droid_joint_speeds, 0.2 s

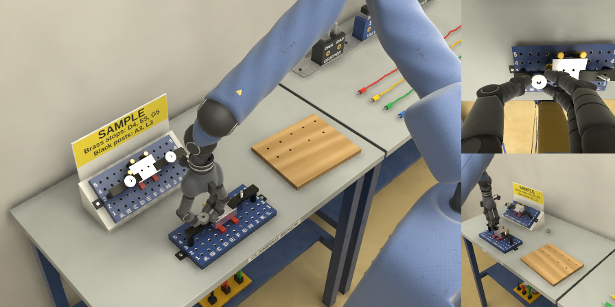R joints 132 -4 -121 111 -44 27 -65, 575 201 960, 0 1 -100, 0 -100 -1, 21, tips 0 -23 177, 15 20 178, -15 20 177. Torso joints 597. Base. Camera -259 766 2155, 57 -44 -70, -61 -79 1

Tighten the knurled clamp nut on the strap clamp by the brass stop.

[-0.19, 0.09, 0.18, -0.03, -0.29, -0.06, 1.82, 0.96, 0.000, 0.000, 0.000, 0.000, 0.000, 0.000, 0.000, 0.000, 0.000, 0.008, 0.000, 0.000, 0.00]
